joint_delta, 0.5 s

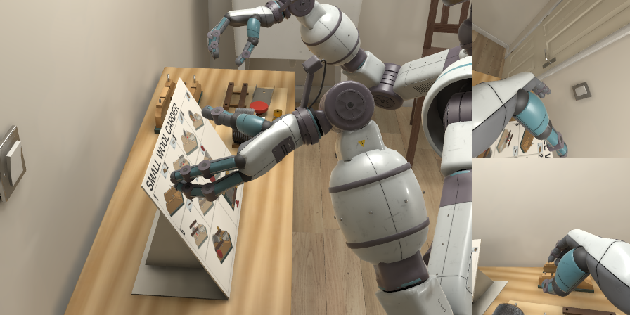R joints 83 23 -26 110 59 -70 43, 782 38 195, 0 71 -70, 92 26 27, 46, tips 22 25 153, 30 90 155, 6 91 155. L joints 13 57 71 140 38 -96 139, 470 671 353, 98 13 -15, 18 -92 36, 119, tips 21 13 152, 30 -130 154, 6 -130 154. Torso joints 290. Base. Camera -31 1420 923, 41 -73 -55, -87 -50 0

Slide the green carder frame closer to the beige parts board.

R565486417426437458441493t500503500i500498500m500496499 L500500500500501500499500 B500500500
